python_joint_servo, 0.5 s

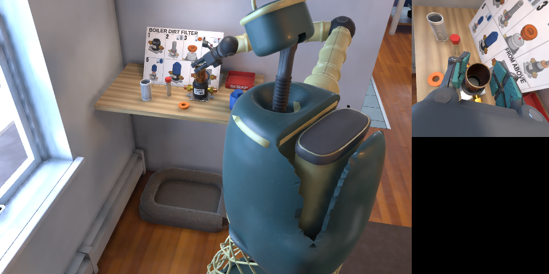R joints 134 69 46 125 57 50 64, 753 -348 178, 76 6 -65, 9 -100 0, 53. Torso joints 608. Base. Camera -448 789 987, 57 -56 -60, -70 -71 0
arm.servo_j([2.338, 1.200, 0.801, 2.175, 0.993, 0.865, 1.122])
arm.gripper.move(0.053)
torso.move(0.608)
base.move(0.000, 0.000, 0.000)

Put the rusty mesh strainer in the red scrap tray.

arm.servo_j([2.460, 1.273, 0.821, 2.148, 1.099, 1.028, 1.071])
arm.gripper.move(0.043)
torso.move(0.607)
